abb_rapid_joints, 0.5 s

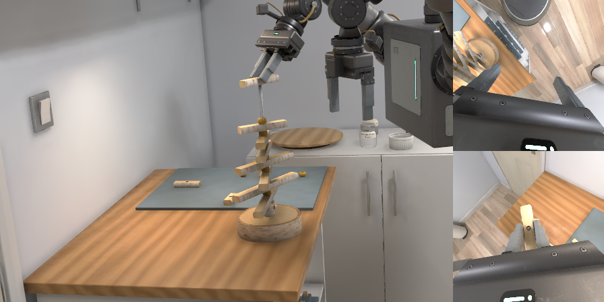R joints 134 6 -97 113 -62 -6 -8, 503 63 383, 60 37 -71, 53 -85 0, 24. L joints 146 42 -109 139 -71 42 -153, 341 259 322, 0 0 -100, -34 94 0, 110. Torso joints 743. Base. Camera 702 1667 611, -6 -97 -24, -99 9 -8
T_ROB_R: MoveAbsJ [133.6,6.1,-97.0,113.5,-61.6,-5.9,-7.8], vmax, fine, tool0;
T_ROB_R: g_MoveTo 23.8;
T_ROB_L: MoveAbsJ [146.4,42.5,-108.9,139.4,-71.2,41.7,-152.9], vmax, fine, tool0;
T_ROB_L: g_MoveTo 110.0;
Set_torso [743.4];
Set_base [0.0,0.0,0.0];

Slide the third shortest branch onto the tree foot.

T_ROB_R: MoveAbsJ [127.9,3.8,-101.7,118.2,-59.9,-15.9,-4.2], vmax, fine, tool0;
T_ROB_R: g_MoveTo 0.1;
T_ROB_L: MoveAbsJ [146.3,42.5,-108.9,139.5,-71.1,41.6,-152.8], vmax, fine, tool0;
Set_base [0.2,0.0,0.0];
